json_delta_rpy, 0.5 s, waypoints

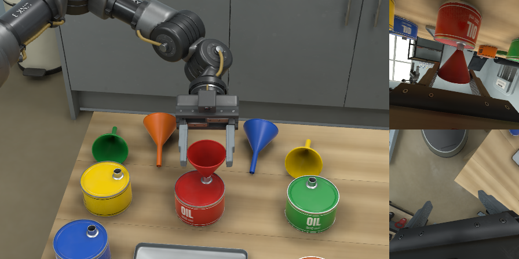R 457 4 257, 0 0 -100, 0 100 0, 110. L 338 564 114, 68 -68 -25, 71 71 0, 67. Camera 910 14 889, -55 50 -67, 68 73 -1

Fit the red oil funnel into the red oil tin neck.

{"right": {"position": {"x": 0.4, "y": 0.5, "z": -0.1}}, "left": {"position": {"x": 0.1, "y": 0.3, "z": -2.3}, "grip": 0.80}}
